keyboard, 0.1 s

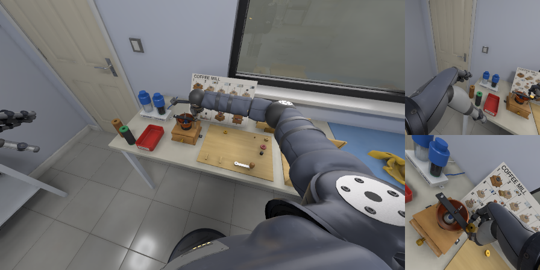R -44 512 581, -1 100 0, -7 0 100, 9, tips 8 30 125, 20 63 126, 7 45 70, -10 42 61, -22 41 56. L -470 271 251, 53 65 54, 50 28 -82, 96, tips 15 12 123, 21 -106 124, 4 -106 125, -13 -107 122, -28 -104 102. Base. Head -24 49. Camera 672, 0 75 66, 100 0 0

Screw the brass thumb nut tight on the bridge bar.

R> x9 thumb 2 1 -1
